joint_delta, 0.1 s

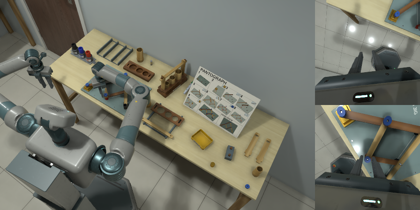R joints 87 -7 -93 75 -92 86 -145, 570 178 63, 0 0 -100, 73 -68 0, 34. L joints 102 86 -84 129 101 -103 -115, 390 463 203, 0 1 -100, 35 -94 -1, 36. Torso joints 631. Base. Camera -230 -610 1534, 50 24 -83, 44 -90 0

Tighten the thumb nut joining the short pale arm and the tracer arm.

R500500500499501500489500 B500500500
